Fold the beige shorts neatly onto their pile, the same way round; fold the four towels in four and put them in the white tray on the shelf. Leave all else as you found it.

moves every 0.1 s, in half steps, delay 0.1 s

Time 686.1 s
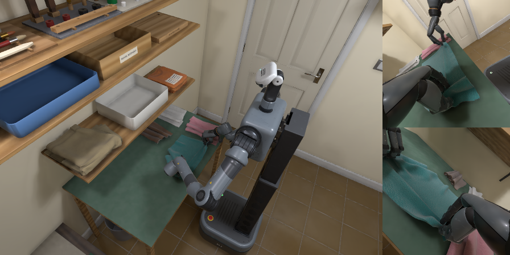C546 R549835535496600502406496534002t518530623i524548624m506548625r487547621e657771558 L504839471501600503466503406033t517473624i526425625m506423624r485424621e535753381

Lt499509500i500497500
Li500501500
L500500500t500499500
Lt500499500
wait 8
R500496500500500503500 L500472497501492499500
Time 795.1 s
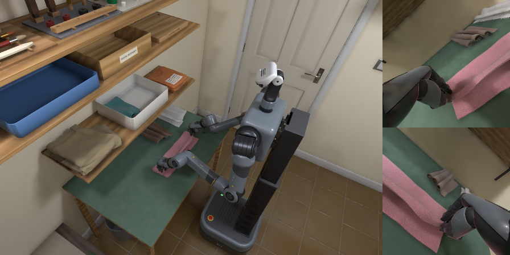C546 R526832552495600502410494543000t518536623i524552625m506554626r487548621e637775562 L480832473495600503584505446000t516460624i524444626m506442624r487451621e576784410

L504508499
hold
hold
hold
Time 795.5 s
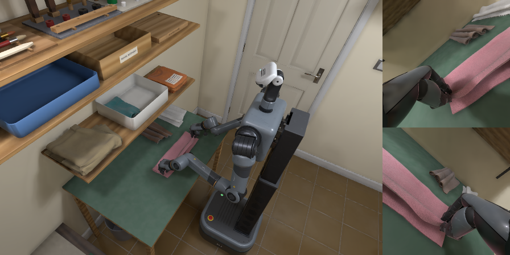C546 R527835552495600502410494543000t518536623i524552625m506554626r487548621e639776561 L481835473495600503584505446000t516460624i524444626m506442624r487451621e578784409

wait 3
R501506501 L500506500
R503510500 L501512499
R504508499 L501510499
R501504499 L501504499500498500500
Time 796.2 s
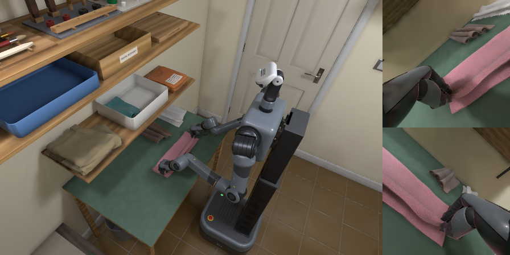C546 R527836552495600502410494543000t518536623i524552625m506554626r487548621e639776560 L482836473495600503584505446000t516460624i524444626m506442624r487451621e578784409

Re496498507
hold
hold
Lt505466483i498526488
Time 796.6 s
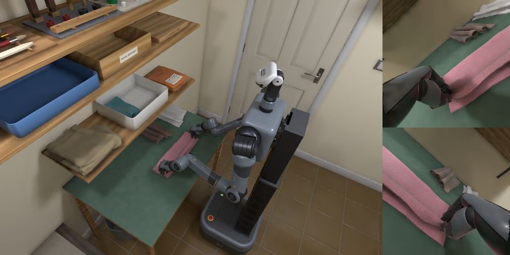C546 R527836551495600502410494543000t518536623i524552625m506554626r487548621e639776561 L482836472496600503585505447000t516460624i524444626m506442624r487451621e578784410

R503498500t502520492i499488495m500496497r499508501 Lt503479490i499514494m500501498r499492501
Rt500497499i501509500m500512499r498520501 L501498499t501507499i501491500m500487500r498479502
R503500500t499480500i502524499m500524500r497531501 Lt500527500i502480499m500482500r497471501
R501500499500502497500t499476501i502524499m500520499r498522500 L501500499500502500500t501531500i502475498m500483500r498479499
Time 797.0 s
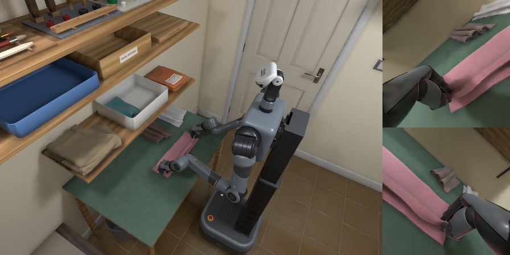C546 R528836551495600502410494543006t517535623i524557626m506560625r486560622e639775561 L482836472495600503585505447006t516461623i525441626m506435624r486438623e578784410

Rt499478500i502519498m500515499r499510499 L501500499t500525500m500486500
R500498497500500500500t500491500i501509499m500506499r500504499 L501500499t500509499i501491499m500493500r499494499
Rt500499500i500503500r500503499 L503500500t500501500
R503500500 L503500500
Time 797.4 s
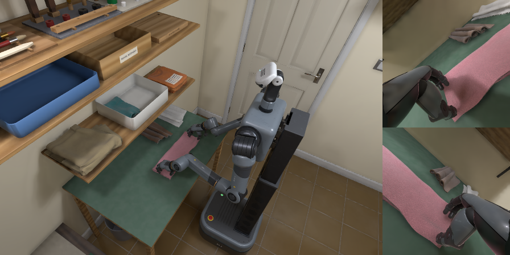C546 R528836551496600503410495543050t517513623i526579624m506579624r485577621e639776561 L482836472496600503584505446053t517489623i527419624m506419624r485421621e578784409

R503500500 L503498500
L501500499
R501498499 L501500499
R503498497 L501500499
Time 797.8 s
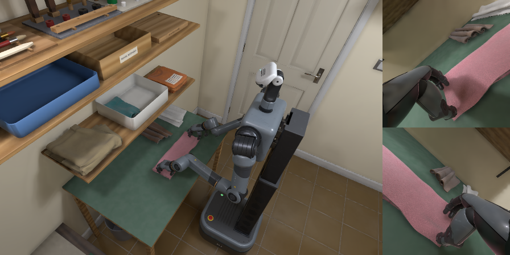C546 R529836551496600503410495543048t517514624i527579625m506579624r485579621e639776561 L483836472496600503584505446053t517488624i527419625m506419624r484419621e579784409

L501498499
hold
hold
hold
R501486499 L503486497
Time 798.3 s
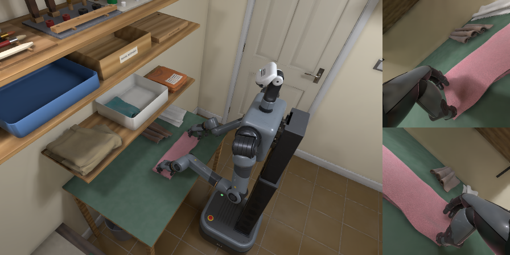C546 R529836551496600503410495543048t517514624i527579625m506579624r485579621e640775561 L483836472496600503584505446053t517488624i527419625m506419624r484419621e579784409

R506472497 L506472497
R507466496500498500500 L507466496500502500500
R509468495500496500500 L509466495499504499500
R509468495500494500500 L509466495499506499500
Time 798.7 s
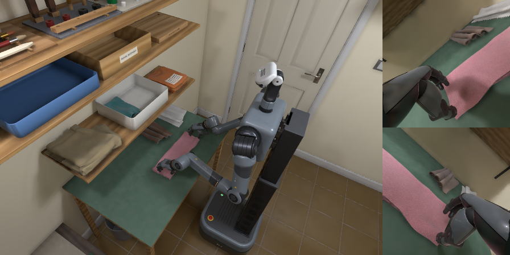C546 R530831550496600502410495543048t517514624i527579625m506579624r485579621e641775562 L484831471495600503584506446052t517488624i527419625m506419624r484419621e580783407

R509468495 L509470495
R507480496500496500500 L506482497500502500500
hold
R500500500 L500498500
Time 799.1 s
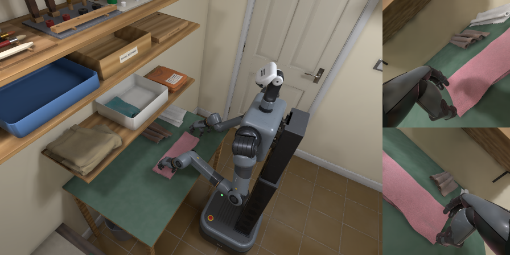C546 R532825549495600502408495540048t517514624i527579625m506579624r485579621e643773564 L485825470496600502582505444052t517488624i527419625m506419624r484419621e580783405

hold
B501500500
B509500500
B522500500
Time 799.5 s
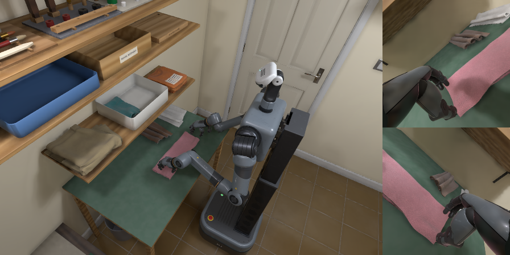C546 R531825549495600502408495540048t517514624i527579625m506579624r485579621e643773564 L485825470496600502582505443052t517488624i527419625m506419624r484419621e580783405

B532500500
B531500500
B518500500
hold
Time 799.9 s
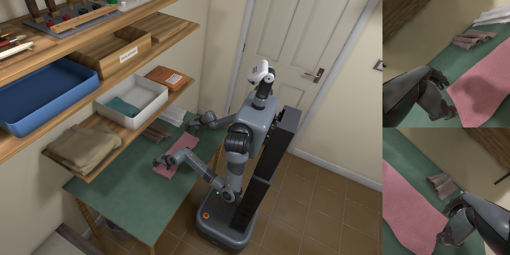C546 R521826555496600502408495540048t517514624i527579625m506579624r485579621e633773569 L475826476496600502582505443052t517488624i527419625m506419624r484419621e570783410

hold
hold
hold
R491506505499500499500
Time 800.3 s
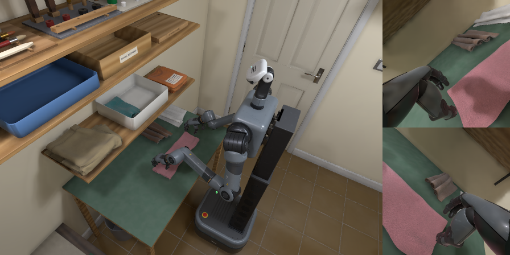C546 R522824555495600502408494540048t517514624i527579625m506579624r485579621e632773570 L476824475495600503582505443052t517488624i527419625m506419624r484419621e569783411

hold
R501498499
hold
R501498499
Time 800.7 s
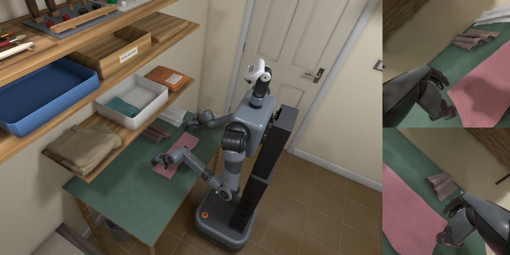C546 R520825555496600502408495540048t517514624i527579625m506579624r485579621e632773570 L474825476496600502582505443052t517488624i527419625m506419624r484419621e569783411

hold
R508500517500498500500 L505498514499510499500
R523494539500494500500 L517494530499524499500
R532492552500494500500 L525490542499532499500
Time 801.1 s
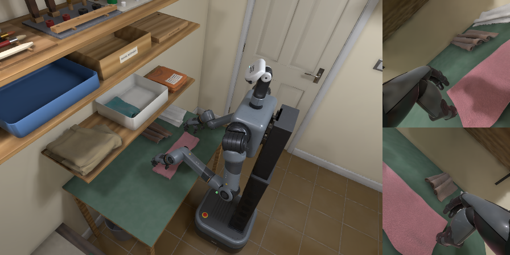C546 R521825556496600502408495539048t517514624i527579625m506579624r485579621e633772570 L475825477496600502581504441052t517488624i527419625m506419624r484419621e568782410

R534492553500494500500 L528492548497534497500
R531494551500492500500 L527494549497534497500
R528494550500492500500 L527496549497534497500
R528494548500494500500 L529496552497536497500
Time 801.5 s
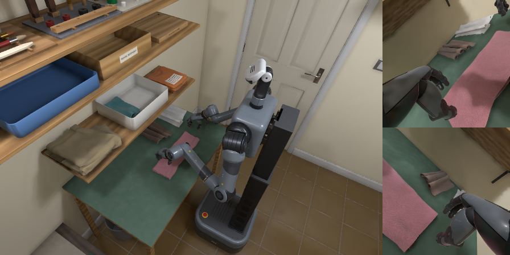C546 R528824568495600502406495534048t517514624i527579625m506579624r485579621e641764577 L480823487498600501564502423052t517488624i527419625m506419624r484419621e561782408

R528496545500494500500e526454528 L531496556497536497500
R527496543500492500500 L532498558499534499500
R527498543500492500500 L535500561499532499500
R525498542500492500500 L539502565499534499500
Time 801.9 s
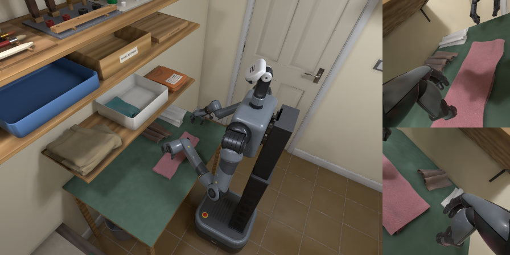C546 R534822578495600501404495529048t517514624i527579625m506579624r485579621e646755582 L487823499500600499542500409052t517488624i527419625m506419624r484419621e552781409

R525498542500492500500 L539502568499534499500
R527498541500492500500 L540502569497534500500
R526498539500492500500 L543502572497534500500
R523496536500492500500 L544504574499534499500e469502551
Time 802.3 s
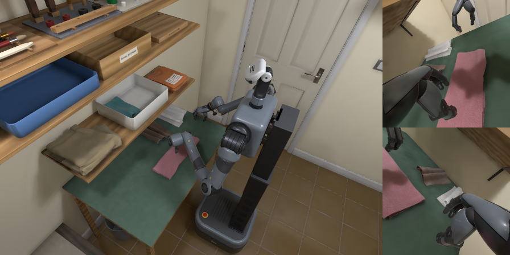C546 R539822587495600501403495523048t517514624i527579625m506579624r485579621e650746586 L495823513500600497518497402052t517488624i527419625m506419624r484419621e544781416

R521498535500490500500 L541504574499532499500e473502556
R520498530500490500500 L540504572497532500500
R517500527500492500500 L542506571497534500500
R516500523500492497500 L540508569500532500500
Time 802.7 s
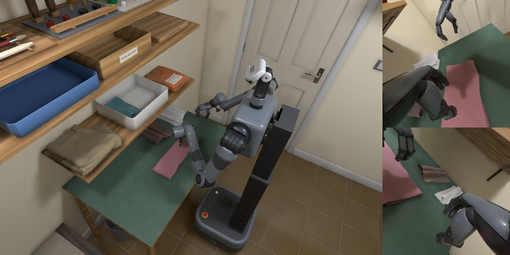C546 R544822594494600501402494516048t517514624i527579625m506579624r485579621e652736590 L504824529499600495493495400052t517488624i527419625m506419624r484419621e537781428

R516500520500490497500 L539512568500530500500
R514500517500490500500 L539518565500528500500e470482558
R514500515500490500500 L539524565500526500500e459472555
R512500510500490500500 L538530564500526500500e453466558
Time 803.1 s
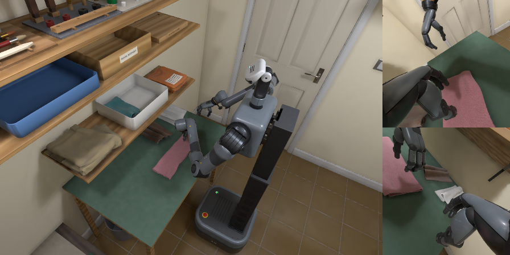C546 R548822599495600500401495510048t517514624i527579625m506579624r485579621e651729593 L513827544498600494470494405052t517488624i527419625m506419624r484419621e531778441

R510498510500490500500 L536536562500524500500e455462564
R508500506 L524528540500516500500e473472547
R503500503500498500500 L511510517500506500500e489486521
L501500501e497498503
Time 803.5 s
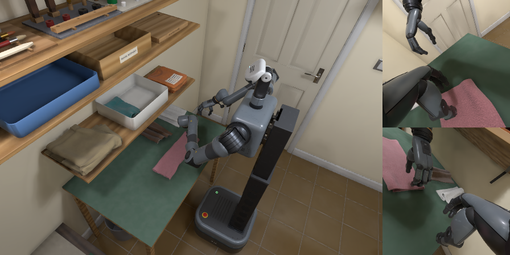C546 R550821601495600500400495503048t517514624i527579625m506579624r485579621e649724595 L520834557497600493454493411052t517488624i527419625m506419624r484419621e522771453

hold
hold
hold
L503510503
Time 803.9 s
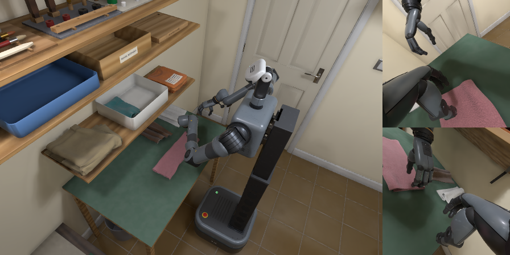C546 R550822601495600500400495503048t517514624i527579625m506579624r485579621e649724595 L520834557497600494454493411052t517488624i527419625m506419624r484419621e522771453

L504518504
L506520503
L504520504
L504520504
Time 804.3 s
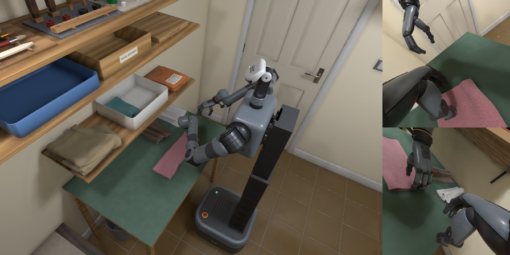C546 R550822601495600500400495503048t517514624i527579625m506579624r485579621e649724595 L520837557497600494454493411052t517488624i527419625m506419624r484419621e523771455

L504518504
L503512503
hold
hold
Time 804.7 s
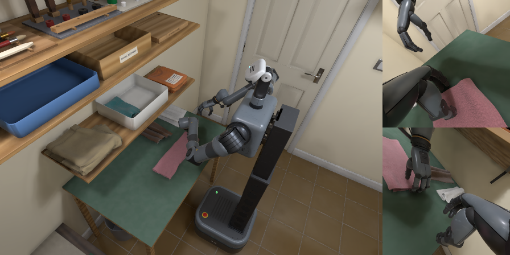C546 R550822601495600500400495503048t517514624i527579625m506579624r485579621e649724595 L521841558497600494454493411052t517488624i527419625m506419624r484419621e524771456

hold
L501502499
L501504499
L500506500
L500506500
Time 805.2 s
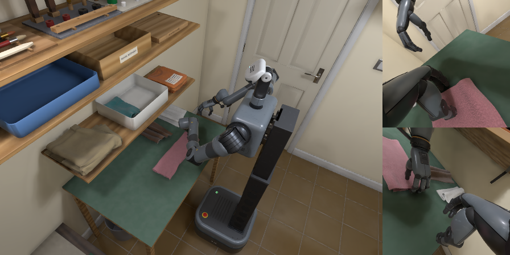C546 R550822601495600500400495503048t517514624i527579625m506579624r485579621e649724595 L521841558497600494454493411052t517488624i527419625m506419624r484419621e524771456

L500504500
L499506499
L499506499
L499508499
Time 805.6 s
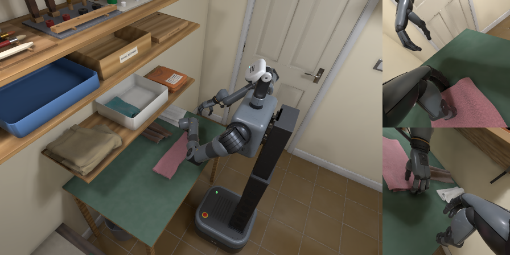C546 R550822601495600500400495503048t517514624i527579625m506579624r485579621e649724595 L521842558497600494454493411053t517488624i527419625m506419624r484419621e525771457

hold
hold
Lt500496500i500503500m500502500r500503500
Lt500494500i500505500m500505500r500505500
hold
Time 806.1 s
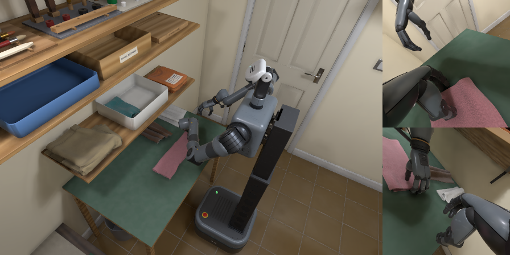C546 R550822601495600500400495503048t517514624i527579625m506579624r485579621e649724595 L521842558497600494454493411052t517488624i527420624m506419624r485420621e525771457

Lm500504500r500505500
Lt500499500m500504500r500505500
Li500505500m500504500r500505500
Lm500504500r500505500
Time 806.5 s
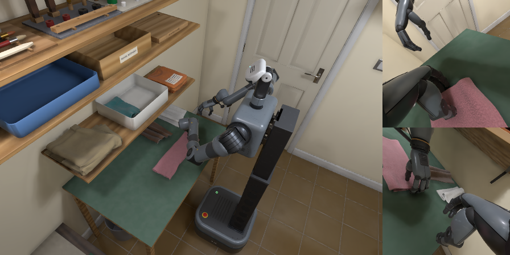C546 R550822601495600500400495503048t517514624i527579625m506579624r485579621e649724595 L521842559497600494454493411048t517487624i526421625m506425624r485427621e525771457

L499506496m500504500r500505500
Li500505500m500504500r500506500
Li500505500m500504500r501506500
L497508497m500504500r501506500
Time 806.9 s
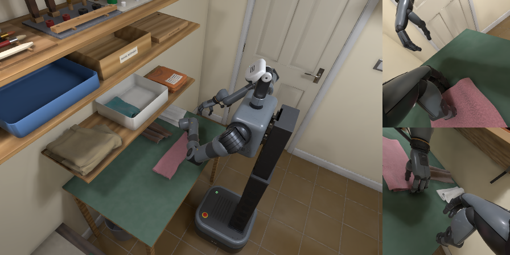C546 R550822601495600500400495503048t517514624i527579625m506579624r485579621e649724595 L522842559497600494454493411044t517487624i526423625m506430624r486433621e525771457

Li499505500m500504500r501506500
Li499505500m500504501r501506500
Li499506500m500504501r501506500
Li499506500m500505500r501506500
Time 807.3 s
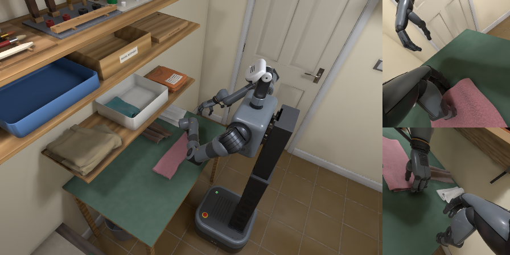C546 R550822601495600500400495503048t517514624i527579625m506579624r485579621e649724595 L522842559497600494454494411042t517488624i526425625m506435625r486440621e525771457

L496506496i499507500m500506500r501506499
Li499508499m500506499r501506499
L497508497i499508499m500506500r501506500
Li499508499m500506500
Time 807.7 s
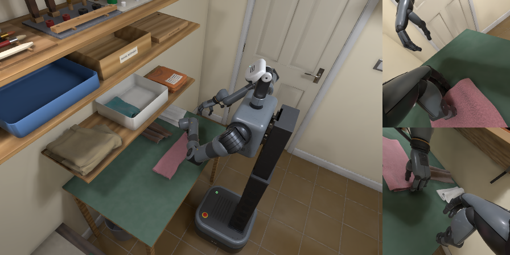C546 R550822601495600500400495503048t517514624i527579625m506579624r485579621e649724595 L521842559497600494454493411035t517487624i526431625m506441625r487447621e525771457

Lm500505500r500504500
L499506496i499506500m500506500
Li500505500m500506500
Li500505500m500506500
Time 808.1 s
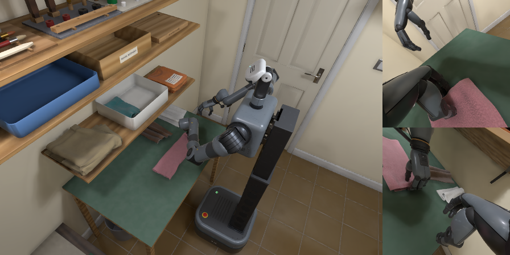C546 R550822601495600500400495503048t517514624i527579625m506579624r485579621e649724595 L521842558497600494454493411028t517487624i525438625m506448625r487452621e525771457

Li499506500
L497508497i499505500
Li499506500
L497506497i499507500
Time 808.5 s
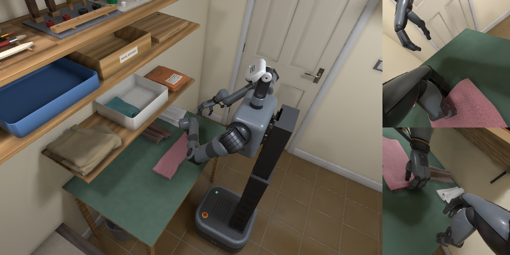C546 R550822601495600500400495503048t517514624i527579625m506579624r485579621e649724595 L522842559497600494454493411023t517487624i524443625m506452625r487452621e525771457

Li499507499
Lt500490500
Lt501478498i499507497m500504498
Lt502466493i499513494m500508496
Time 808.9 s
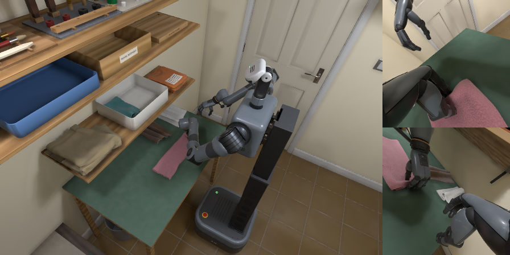C546 R550822601495600500400495503048t517514624i527579625m506579624r485579621e649724595 L521842558497600493454493411018t517486624i524450625m506452625r487452621e525771457

Lt504457487i498519491m500510494
hold
Lt504466487
Lt504464486i499515492
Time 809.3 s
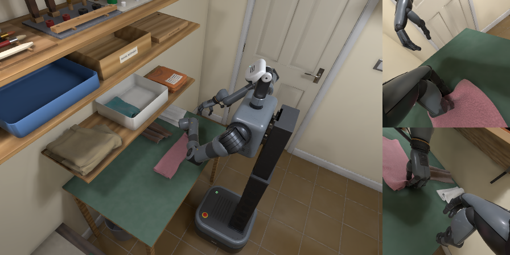C546 R550822601495600500400495503048t517514624i527579625m506579624r485579621e649724595 L521842558496600493454492411004t516475623i523456623m506453625r487452621e525771457

hold
hold
Lt504464486
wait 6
L496480493503502497500
L492460486507502496500
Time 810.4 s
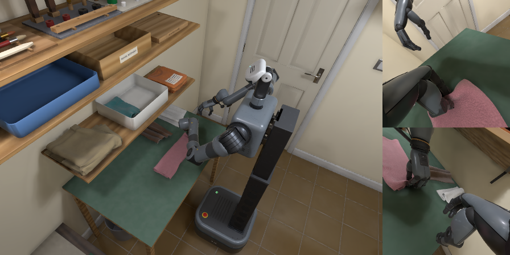C546 R550822601495600500400495503048t517514624i527579625m506579624r485579621e649724595 L521842558497600494454493411003t516474623i523456623m506453625r487452621e525771457

L488452478509502495500
L485450475509502495500
L483452470509502495500
L481454468509502495500
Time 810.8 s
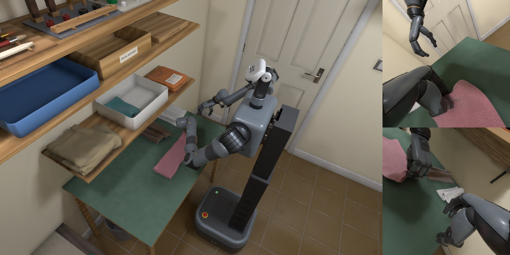C546 R550822601495600500400495503048t517514624i527579625m506579624r485579621e649724595 L519832554500600500453500412003t516474623i523455623m506453625r487452621e521772449

L480456467509502495500
L480460467509502495500
L479460462509504495500
L477462461510504493500
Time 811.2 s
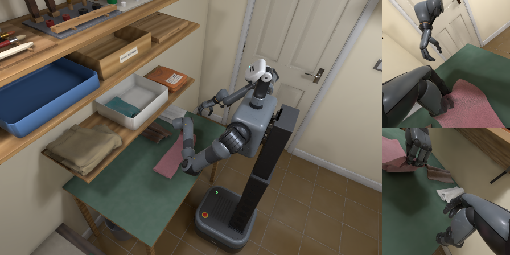C546 R550822601495600500400495503048t517514624i527579625m506579624r485579621e649724595 L514822547503600507452508413003t516473623i523455623m506452625r487452621e519771439

L476466460509502492500
L476468460509502492500
L473470457510502493500
L473472454513500493500
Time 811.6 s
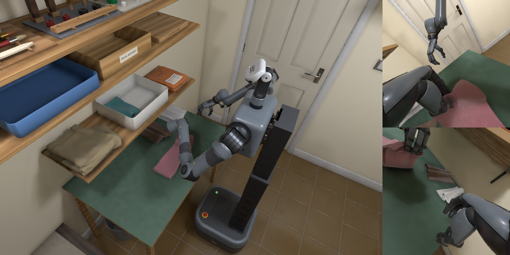C546 R550822601495600500400495503048t517514624i527579625m506579624r485579621e649724595 L509815538509599515451517415003t516473623i523454623m506452625r487452621e517770429

L472478452512500492500
L472486452512500492500
L471494451513500491500
L469500449513500491500
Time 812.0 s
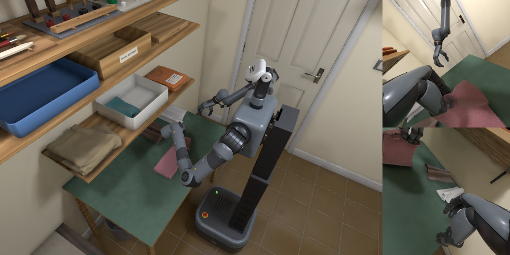C546 R550822601495600500400495503048t517514624i527579625m506579624r485579621e649724595 L504810528513596524452527417003t516472623i523454623m506452625r487452621e518769418

L469502449512500492500
L469502449513502493500
L469506449513502493500
L472508452512500492500
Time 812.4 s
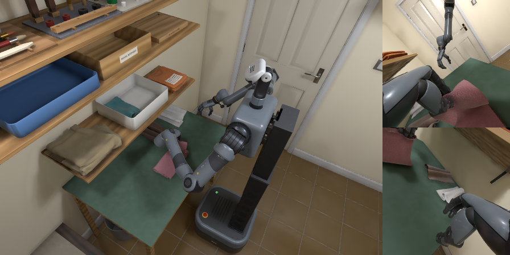C546 R550822601495600500400495503048t517514624i527579625m506579624r485579621e649724595 L497810517519592533454538420003t516472623i523453624m506451625r487452621e521768410

L473516454512500492500
L472526452510500493500
L472530455510500493500
L473532457509500495500
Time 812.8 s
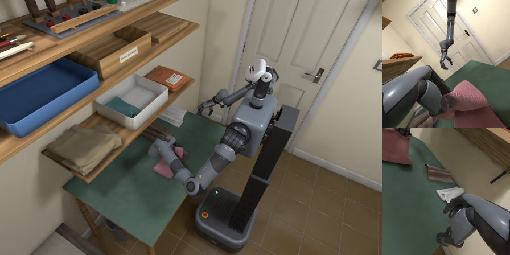C546 R550822601495600500400495503048t517514624i527579625m506579624r485579621e649724595 L491814507523588541456547424003t516472623i523453624m506451626r487452621e524768406

L476534460507500496500
L477534461504500496500
L477538464504500496500
L477540464504500496500
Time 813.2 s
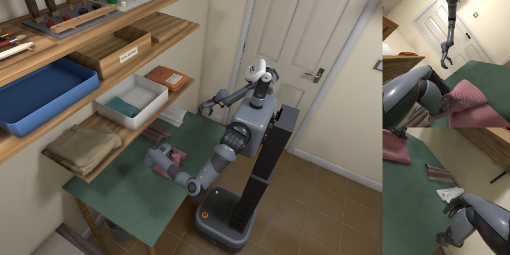C546 R550822601495600500400495503048t517514624i527579625m506579624r485579621e649724595 L486822498526585545458552426003t516471623i523453624m506451626r487452621e525769406

L480542467503502497500
L480542470
L481544471500500500500
L484544474
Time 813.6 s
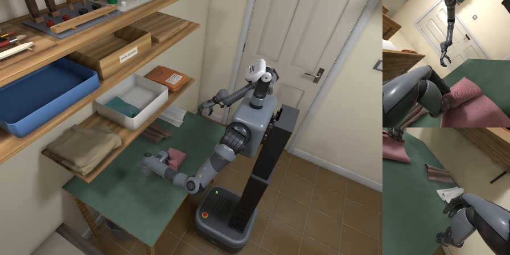C546 R550822601495600500400495503048t517514624i527579625m506579624r485579621e649724595 L482831491528584547458555428003t516471623i523453624m506451626r487452621e523770409

L491528484
hold
hold
hold
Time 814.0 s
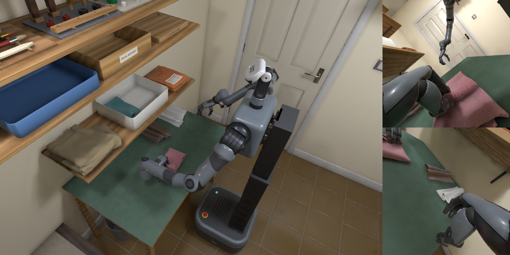C546 R550822601495600500400495503048t517514624i527579625m506579624r485579621e649724595 L480836489528584547458555427003t516471623i523453624m506451626r487452621e522770412

L501502499491500505500
L501504499483498511500
L503506497478498515500
L504506499480498513500
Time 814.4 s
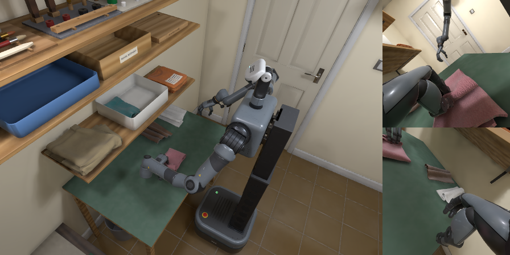C546 R550822601495600500400495503048t517514624i527579625m506579624r485579621e649724595 L480837488523589540456546423003t516471623i523453624m506451626r487452621e523770410

L501502499488498508500
hold
hold
hold
L500500497494502503500t504470489i499515493m500508495r500498500
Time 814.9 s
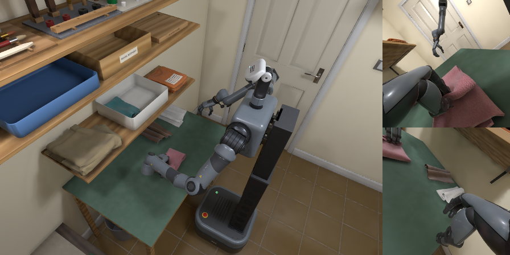C546 R550822601495600500400495503048t517514624i527579625m506579624r485579621e649724595 L481837488518592534455538419003t516472623i523453624m506451625r487452621e524769407

L499500496491502505500t502484496i500499499m500495499r499489501
L497500497490500507500t501501500i502481502m500483500r498479501
L499502496489500505500t500508501i502476502m500480501r498477500
L499500496489500505500t500511501i502476500m500483499
